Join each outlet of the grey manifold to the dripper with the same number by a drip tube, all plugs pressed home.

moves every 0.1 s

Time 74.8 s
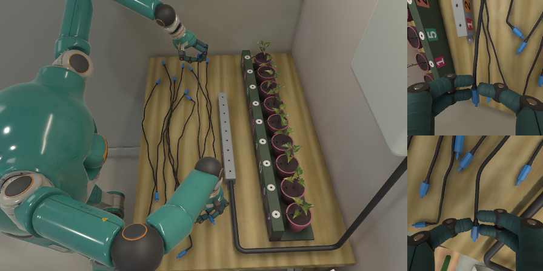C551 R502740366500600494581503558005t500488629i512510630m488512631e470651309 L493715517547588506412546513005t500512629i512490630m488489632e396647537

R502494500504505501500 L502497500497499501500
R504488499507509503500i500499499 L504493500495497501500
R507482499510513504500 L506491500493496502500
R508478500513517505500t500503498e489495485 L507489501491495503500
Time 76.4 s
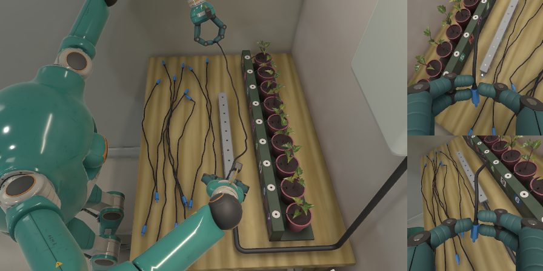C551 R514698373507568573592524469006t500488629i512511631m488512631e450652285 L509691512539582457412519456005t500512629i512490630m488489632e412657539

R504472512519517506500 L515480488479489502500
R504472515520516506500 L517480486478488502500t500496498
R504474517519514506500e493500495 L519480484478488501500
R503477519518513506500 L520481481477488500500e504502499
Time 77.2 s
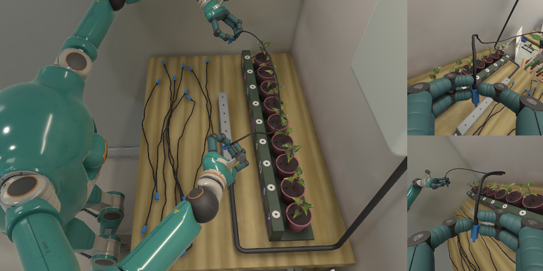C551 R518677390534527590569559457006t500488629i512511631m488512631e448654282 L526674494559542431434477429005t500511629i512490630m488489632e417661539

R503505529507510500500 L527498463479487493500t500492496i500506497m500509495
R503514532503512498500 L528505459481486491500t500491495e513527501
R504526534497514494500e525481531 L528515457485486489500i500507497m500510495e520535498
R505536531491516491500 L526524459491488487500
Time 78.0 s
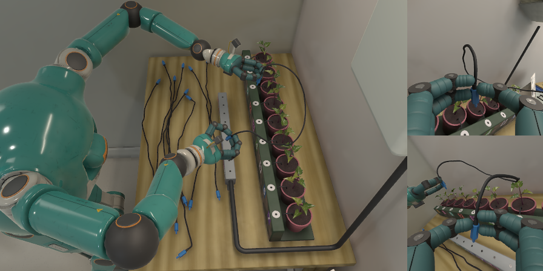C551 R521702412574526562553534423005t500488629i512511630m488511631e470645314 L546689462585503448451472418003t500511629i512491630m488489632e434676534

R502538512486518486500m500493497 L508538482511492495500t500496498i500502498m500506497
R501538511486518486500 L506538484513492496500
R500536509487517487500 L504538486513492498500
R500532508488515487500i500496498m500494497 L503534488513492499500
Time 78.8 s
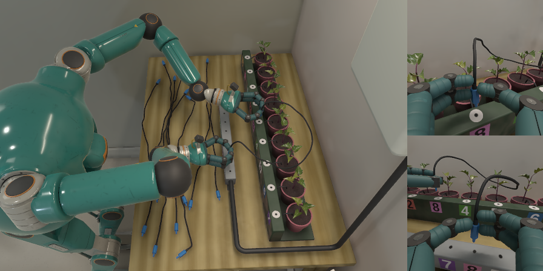C551 R522728419598510519520490403006t500488630i512510631m488511632e481668358 L549717452595510469468506405005t500511629i512490630m488489632e450680522

R500505500 L500506498
R500501500
L500500500
hold
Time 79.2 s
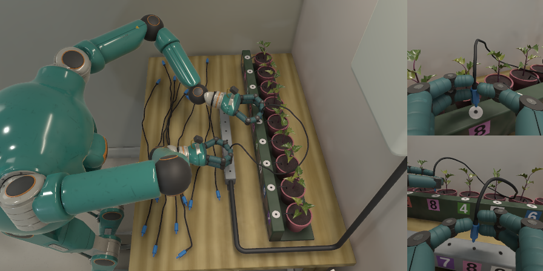C551 R522729419598509517518488402006t500488630i512511631m488511632e481670360 L549719452595511471470509405005t500511629i512490630m488489632e451681521

hold
hold
R500504500499500498500 L498502500500500494500
R500508499498500496500 L496504500500500489500t500494497i500505498m500508496
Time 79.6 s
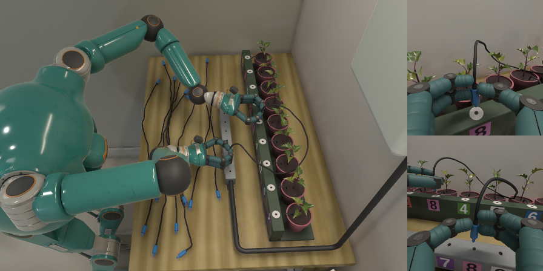C551 R522729419598509517518488402006t500488630i512511631m488511632e481670360 L549718452595510471470509405005t500511629i512490630m488489632e450682521

R500510499498500497500 L497507501499500492500t500492495i500507497m500509495
R500508500 L500506501t500492496i500506497
R501506500 L501506499500500499500
R502505500t500504498i500497498 L502505499
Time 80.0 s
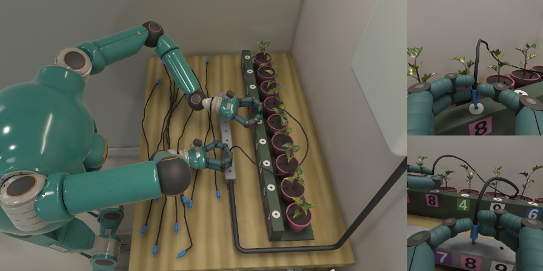C551 R522733418598505517517485403006t500488630i512511631m488511632e480674361 L549721452596501471471511405004t500511629i512491630m488489632e450688521

R503505501t500506497i500495498m500493497 L503504500
R502504501t500508496i500494497m500492496 L502503500
R500508500t500509495i500493496m500491495 L500507500
R498511499t500510494i500492495m500490494 L499510500t500491495i500507496m500510495
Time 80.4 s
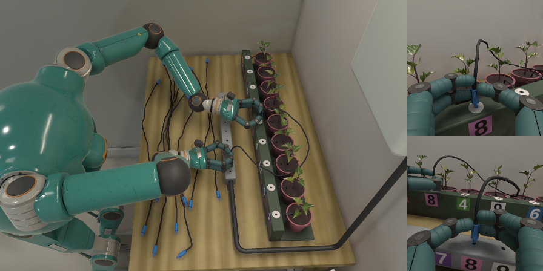C551 R523733419599505517517485403004t500489629i512510631m488511632e480675362 L549722452596500471471511405004t500511629i512491630m488489631e451689520

R498511499t500511493i500491494m500488493 L499509500t500489494m500512494
R499511499t500512492i500490494m500487492 Lt500488493i500509495m500513493
Rt500513491i500489494m500485492 Lt500487491i500511493m500514491
Rt500515490i500487493m500484491 Lt500485490i500512493m500516491
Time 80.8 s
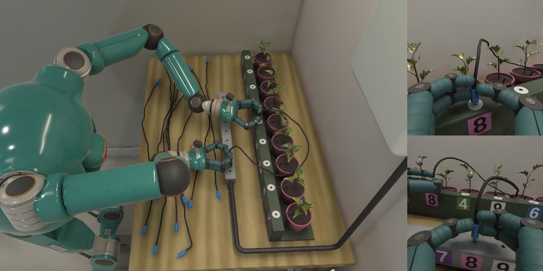C551 R522734419599504517517486403003t500490628i512510630m488511631e480675362 L549723451596500471471511405003t500510629i512491630m488488632e450690520

Lt500485489i500512492m500517490
Ri500488493
hold
hold
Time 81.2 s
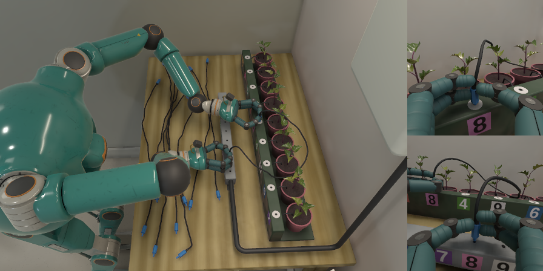C551 R522734419599504517517486403003t500490628i512509629m488511631e480675362 L549723451596500471471511405002t500510629i512492630m488489631e451690520

hold
R501504500
R500498500
R499497500
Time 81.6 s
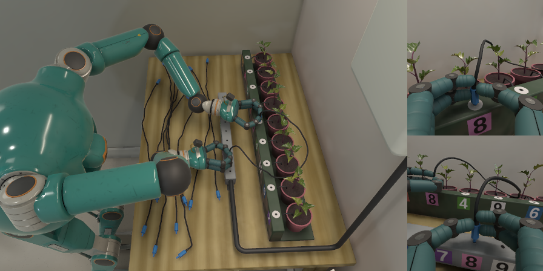C551 R522733419598506517517485403003t500490628i512509629m488511631e480674362 L549723451596500471471511405002t500510629i512492630m488489631e451690520

R498498500
R499501500t500512493i500490495m500487493
R501503501t500510494i500492496m500488494
R503504501
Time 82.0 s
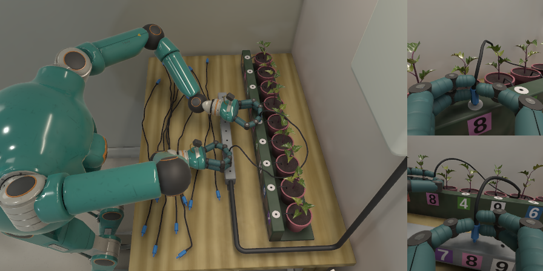C551 R522733419598506517517485403003t500490629i512509630m488511632e480674362 L549723451596500471471511405002t500510629i512492630m488489631e450690520

R503505501
R501507500
R499510499t500511493i500490495m500487493
R499510500t500513492i500489494m500485492
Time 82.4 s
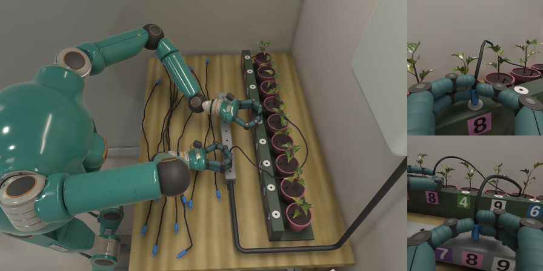C551 R522735419599505517517485403003t500490629i512509630m488512632e480676362 L549723451596500471471511405002t500510629i512492630m488489631e450690520

Rt500514490i500488492m500484490
Rt500515490i500487492m500483490
hold
hold
R500508499 L500508501
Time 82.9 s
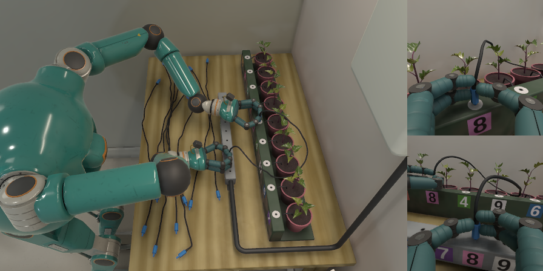C551 R522735419599505517517485403003t500490628i512509630m488512632e480676362 L549723451596500471471511405002t500510629i512492630m488489631e450690520

R500510498 L500510501
R500514498 L501514501
R500518499 L501518501
R501516500 L500520501e501505498
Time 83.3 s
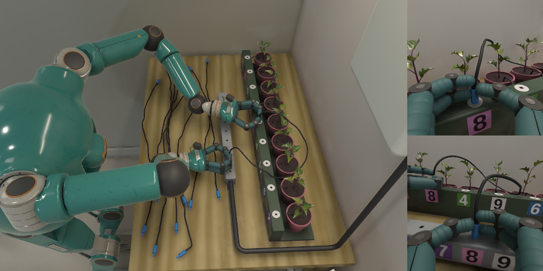C551 R522736419599504516517486402003t500490628i512509630m488511632e480678363 L549725451596499471472511405002t500510628i512492630m488489631e451691520

R500518500 L500517501
hold
R500516499 L500516501
R500510499 L500510501
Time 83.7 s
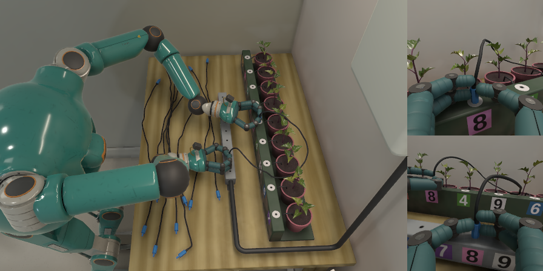C551 R522736419599503516517486402003t500490629i512509630m488511632e480678363 L549725451596498471472512405002t500510629i512492630m488489631e451691519

R500504499 L500503501
R500502500 L500502501
L500502501
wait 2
R500501499t500513491i500489493m500485491 L500501501t500487491i500510494m500515492
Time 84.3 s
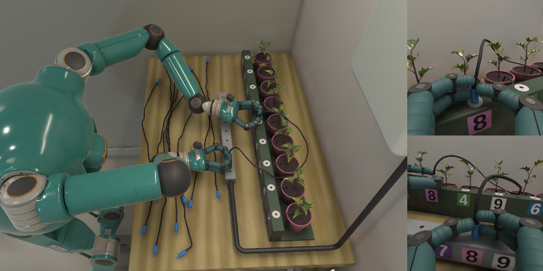C551 R522736419598505517517485403003t500490629i512509630m488511632e480677362 L549724451596500471471511405002t500510629i512492630m488489631e451690520

R500499499t500505496i500496497m500493495 L500499501t500495496i500503497m500507495
Rt500495500i500505500m500502498 Lt500505500i500494500m500498498
R499499500t500492501i500508500m500506499 L499499501t500508500i500492500m500494499
R494499499t500492501i500508500m500506499 L494499502t500508501i500492500m500494499
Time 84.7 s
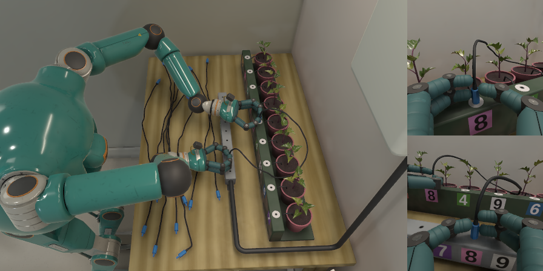C551 R522736418598506517517485403010t500486629i512513630m488513630e480676362 L549724452596501471471511405010t500514629i512487630m488487630e450689520

R488497498 L488497503
R491489499t500498500i500502500m500502500 L489485503t500502501i500498501
R497478500 L492472503501502500500
R500466499t500501500i500499500 L494464504507508501500t500499500
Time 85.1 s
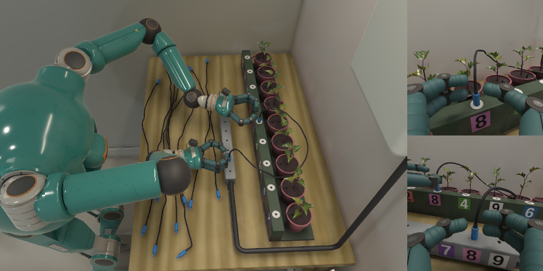C551 R518730418598506517517485403019t500481629i512518630m488517630e480672361 L544717453595501470470512405019t500519630i512483631m488483630e447684524

R500458500 L493463506513514503500m500500501
R499453500 L490463508516518504500
R499451500 L488465510517519505500
R500450500 L485465512518518506500
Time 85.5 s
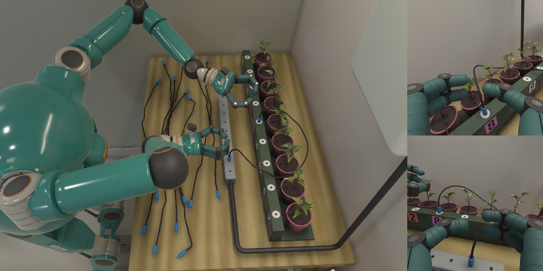C551 R518710418598506517517485403018t500482629i512517630m488517630e479656356 L540701456585514450448530420018t500518629i512483631m488482631e436667532

R500452500 L482465514518518507500
R500459500 L477467517517518508500e473471506
R500466500 L473471522518517509500e474484507
R500474500 L468477527518516511500e476489506
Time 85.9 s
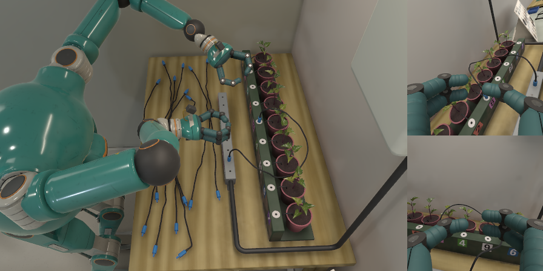C551 R518693418598506516517485403018t500482629i512517630m488517630e476642351 L531689462570535437429540443018t500518629i512483631m488483631e424655535

R500481501 L463480531517517512500
R500491500 L459487533516517511500
L456494535516515511500
L455500536515514510500
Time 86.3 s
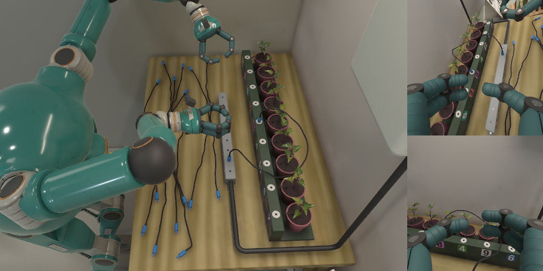C551 R518686418598506517517485403018t500482629i512517630m488517630e474639349 L512681479544563437411538476018t500518629i512483631m488483631e414652537

L455506536514514509500
L456512535513513509500
L457516534513512508500
L457520534513511507500
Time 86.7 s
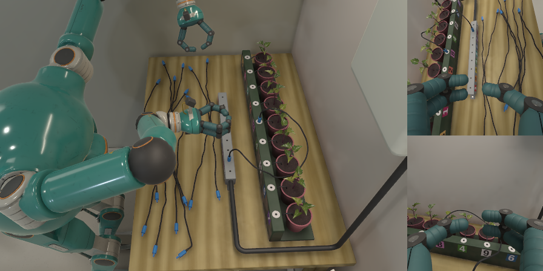C551 R518686418598506517517485403018t500482629i512517630m488517630e474639349 L494685493527578444405531497018t500518629i512483631m488483631e404652539

L458523533512511506500
L459526533512511505500
L460530532513511505500
L462533530514510505500e476505500
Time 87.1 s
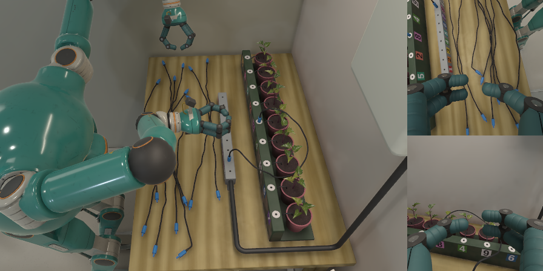C551 R518686418598506517517485403018t500482629i512517630m488517630e474639349 L476695509512589456404522518018t500518629i512483631m488483631e393653539

Re499498501 L464535528514510504500
L466539526514510503500
L469542524515510503500
L474545520516510502500
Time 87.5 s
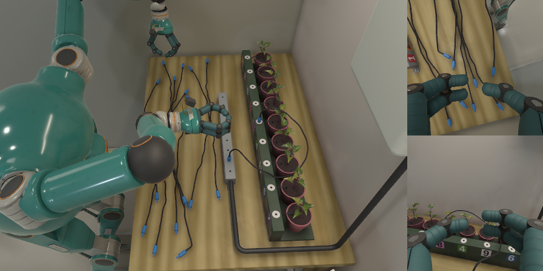C551 R518686418598506517517485403018t500482629i512517630m488517630e474638349 L458714523501597478408510538018t500518629i512483631m488483631e382654539

L479545516516510501500
L486541510514509501500e496500500
L491535505512507500500e503501501
L496527502510505500500e506500501
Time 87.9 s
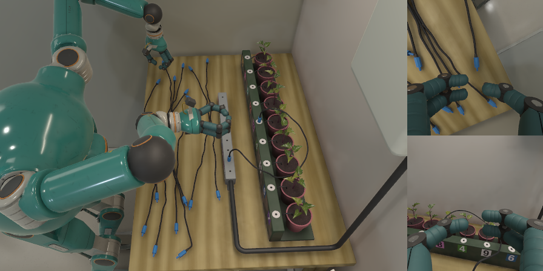C551 R518686418598506516517485403018t500482629i512517630m488517630e474638349 L451732528499600499414500551018t500518629i512483631m488483631e380653538

L498520501507503500500
L500510500
L500503500501501500500
hold
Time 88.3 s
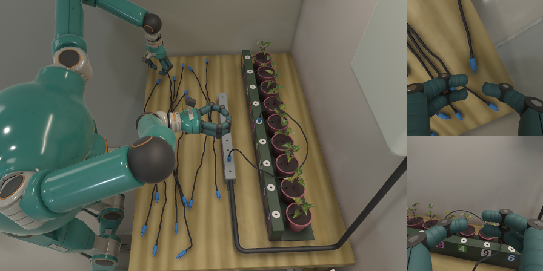C551 R518686418598506516517485403018t500482629i512517630m488517630e474639349 L451738529499600505415496553018t500518629i512483631m488483631e382653538

hold
hold
L503500499 B499500500
L506500498 B497501501
R500500500 L509500498 B494502502
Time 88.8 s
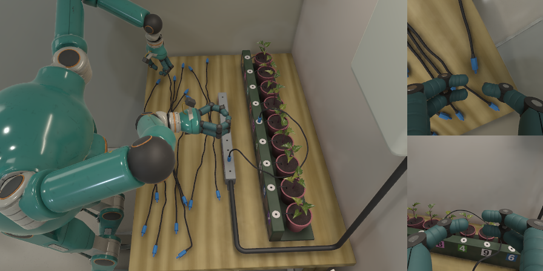C551 R518686418598506517517485403018t500482629i512517630m488517630e473639350 L451738528499600506416496554018t500518629i512483631m488483631e383653539

L511500497 B491502503
L513500496 B488503504
L515499496500501499500 B487503504
L517500496 B486503504
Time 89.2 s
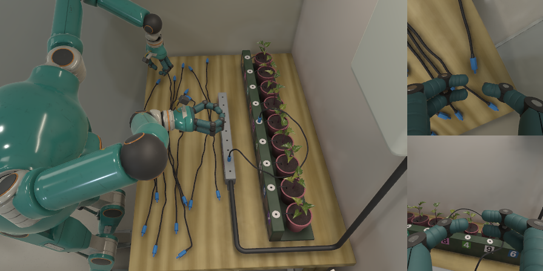C551 R514686420598506517518485403018t500482629i512517630m488517630e469639352 L451738529499600506415496553018t500518629i512483631m488483631e383654541

L518500495500501500500 B486504504
L518500494 B486504504
L517500495500501500500 B487503504
L515500496 B488503504
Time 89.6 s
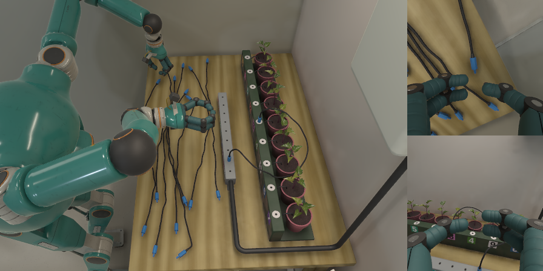C551 R506686424598506519519485403018t500482629i512517630m488517630e464639354 L451738529499600505415496553018t500518629i512483631m488483631e383655543

L513500496500501500500 B490502503
L511501497 B492502503
L508500498 B494502502
L504500499 B496501501
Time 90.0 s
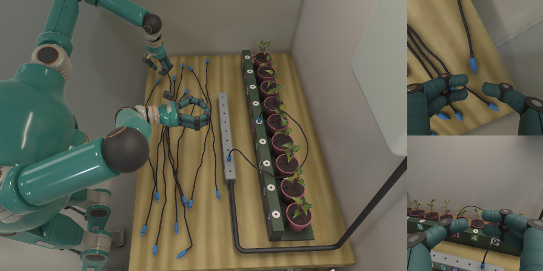C551 R502686425598506520520485403018t500482629i512517630m488517630e460639355 L451738529499600506415496553018t500518629i512483631m488483631e383655544

hold
hold
hold
hold
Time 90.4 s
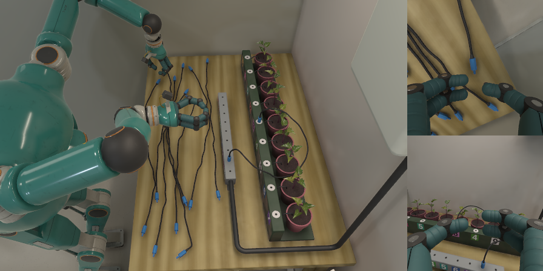C551 R502686425598506520520485403018t500482629i512517630m488517630e460639355 L451738529499600506415496553018t500518629i512483631m488483631e383655543

hold
hold
hold
R500499499501496502500
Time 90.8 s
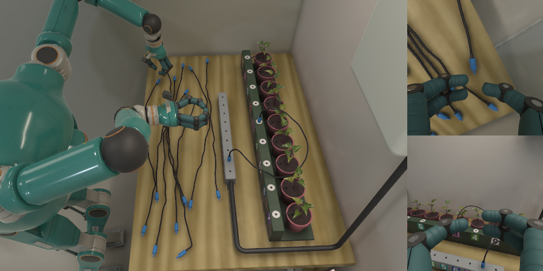C551 R502686425598506520520485403018t500482629i512517630m488517630e460639355 L451738529499600506415496553018t500518629i512483631m488483631e382655544

R500497499503491505500
R499496498504486507500
R498496497505482509500
R496497495505480510500
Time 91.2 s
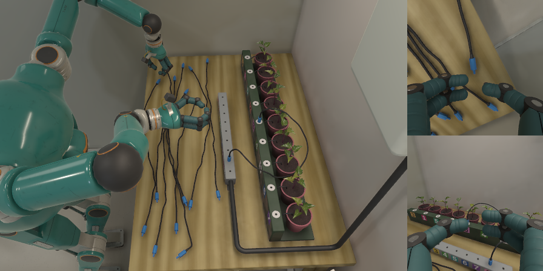C551 R502685425593512535537492407018t500482629i512517630m488517630e458636340 L451738529499600505415496553018t500518629i512483631m488483631e382655544

R494499494505478510500
R491501493505477511500
R489503491505477511500
R485506488504476511500
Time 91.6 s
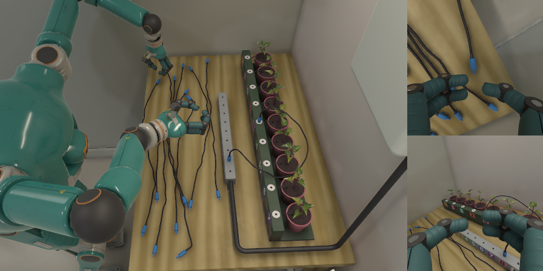C551 R497685423570522567567510427018t500482629i512517630m488517630e453639316 L451738529499600505415496553018t500518629i512483631m488483631e382655544

R481510484503476511500
R475514477502476510500
R471518471500476510500
R468523465497479509500
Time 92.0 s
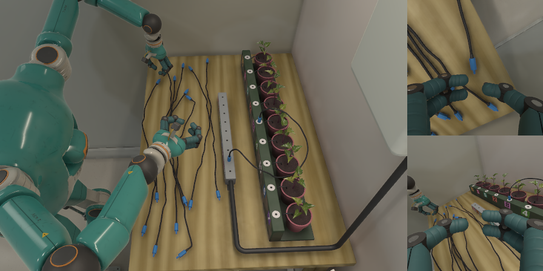C551 R486691414538529588586524455018t500482629i512517630m488517630e443649295 L451738529499600505415496553018t500518629i512483631m488483631e382655544

R467525461494481507500
R468525459492484505500
R470525458490486504500
R472526457488488503500
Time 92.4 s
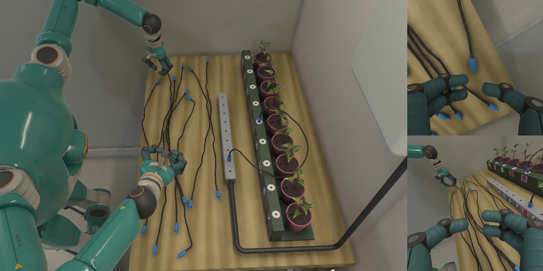C551 R473701398516539591592527472018t500482629i512517630m488517630e428654282 L451738529499600505415496553018t500518629i512483631m488483631e382655544

R474527456485489502500
R476527455482489501500
R479528456479490500500
R482527460477490499500
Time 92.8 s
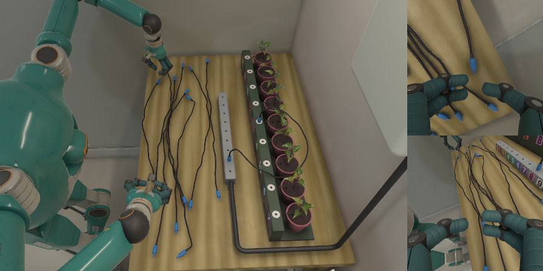C551 R460715376500563578596523482018t500482629i512517630m488517630e415654276 L451738529499600505415496553018t500518629i512483631m488483631e382655544

R485526465476491498500
R488525471475491497500
R491523476475492497500
R494521482475492497500e520491511
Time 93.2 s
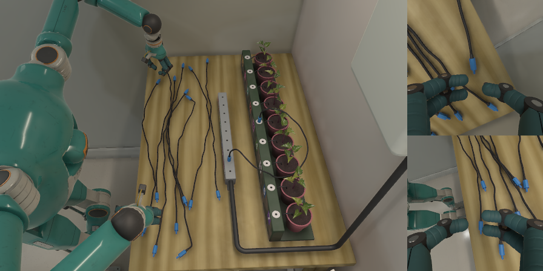C551 R454726362493586550598515488018t500482629i512517630m488517630e415653275 L451738529499600506415496553018t500518629i512483631m488483631e382655544

R496520486475492497500
R497518491476493497500
R497517494478493497500
R499514497481494496500
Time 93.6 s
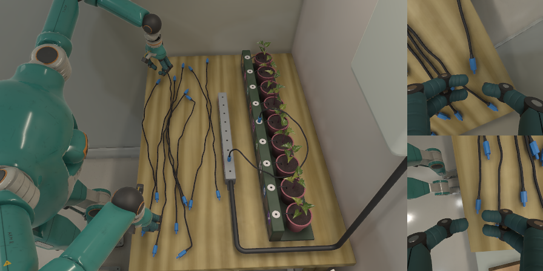C551 R452735356493599516600507496018t500482629i512517630m488517630e428649283 L451738529499600506415496553018t500518629i512483631m488483631e382655544

R499512499485496497500
R499509500489497498500
R499506501492498499500
R500503500495499499500
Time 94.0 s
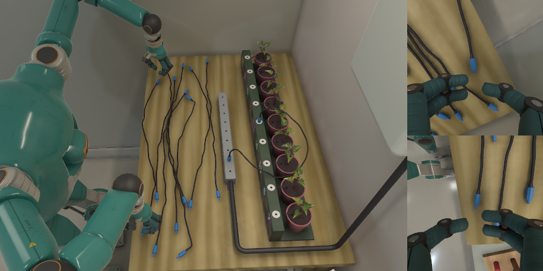C551 R452738355496600498600504500018t500482629i512517630m488517630e438647292 L451738529499600506415496553018t500518629i512483631m488483631e382655544

R500501500
hold
hold
R501503506500500501500 L498503494
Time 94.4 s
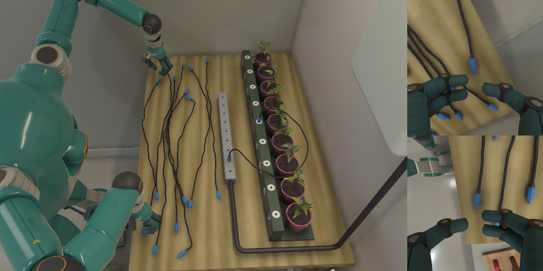C551 R452739355497600495600503500018t500482629i512517630m488517630e439647293 L451738529499600506415496553018t500518629i512483631m488483631e382655544

R502507513 L495507489
R502512515 L494512486500499500500
R502515515501501500500e516502516 L494515487
R501516510 L496516490
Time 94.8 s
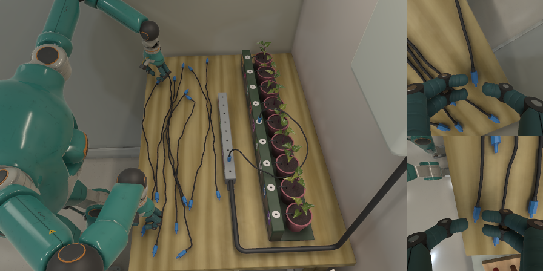C551 R452744361496600496600504499018t500482629i512517630m488517630e446648299 L448743523499600506415496552018t500518629i512483631m488483631e383656544

R501515506 L498516495
R500514502 L499515498
R500513500 L499514500
R500512500 L500512500
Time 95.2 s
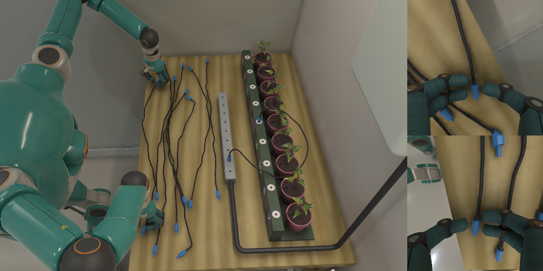C551 R453750363496600496600504499018t500482629i512517630m488517630e450652302 L448749522499600506415496552018t500518629i512483631m488483631e386657544

R500510500 L500510500
R500506500
Rm500500501 L499503501
Ri500501502
hold
Rt500503501i500498502m500497501 Lt500496500i500503501m500504500
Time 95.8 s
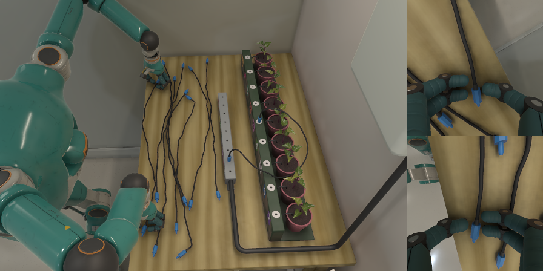C551 R453752363497600496600503499017t500482629i512516629m488517630e450653303 L448751522500600505415497552018t500518629i512484630m488483630e387658544

Rt500504501i500497502m500496501 Lt500495500i500504501m500505500
Rm500496501 Lm500505500
Rt500504500i500496501m500496500 Lt500496500i500504501m500505500
Ri500496501m500496500 Li500504501
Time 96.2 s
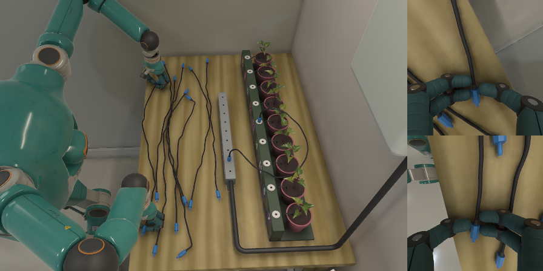C551 R453752363497600496600503499010t500486629i512514630m488513630e450653303 L448751522500600505415497552009t500514629i512487629m488487630e387658544

Rt500499500i500501501m500500501 Lt500499499i500501500m500502499
Rt500505497i500496499m500495498 Lt500492495i500506497m500507496
Rt500511493i500491496m500490495 Lt500486490i500511494m500512493
Rt500515490i500488494m500487493 L499501501t500486491i500511495m500512494
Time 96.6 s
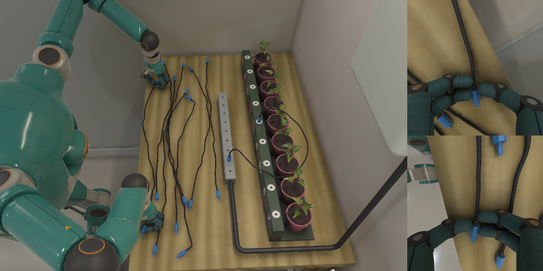C551 R453752363497600496600503499005t500488628i512511629m488511629e450653303 L448752522499600505415497552004t500511628i512490628m488489629e387658544

R499498500 L499497500
R499493500t500512493i500491496 L500492500t500489494
R500487500m500489495 L501487500t500491495i500507497m500511495
R500483499t500511494 L500483500t500494497i500504498m500508496
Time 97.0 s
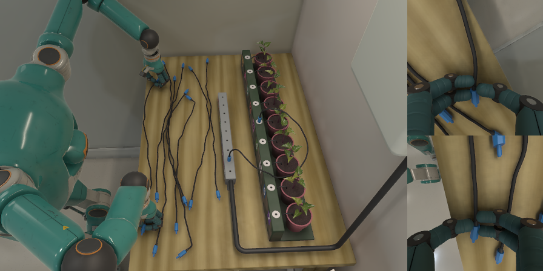C551 R453749363496600496600504499004t500489628i512509629m488511630e449652302 L448749522499600506415496552003t500510628i512491629m488489630e386657544

R500478499t500510494i500492496m500490495 L500477500i500504499m500508497
R500475500t500509495i500493497m500490496e490485495 L500475500t500497499i500502499m500505498
R499483500t500508495i500494497m500491496 L500484500t500498499i500502499
Rt500508496i500494497 L500495500500499500500i500502499
